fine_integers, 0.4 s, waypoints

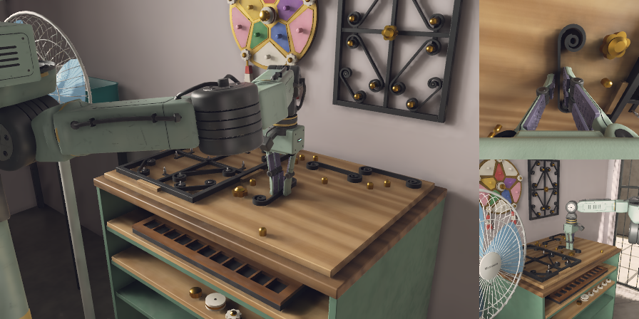R 707 -181 35, 0 0 -100, -10 99 0, 14. Base. Camera -83 -759 477, 70 62 -36, 66 -75 -2
70743,-18054,3525,1618,-31351,42,1396,0,0,0

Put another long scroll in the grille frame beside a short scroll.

70749,-18101,3502,1621,-31363,44,0,2,0,-1
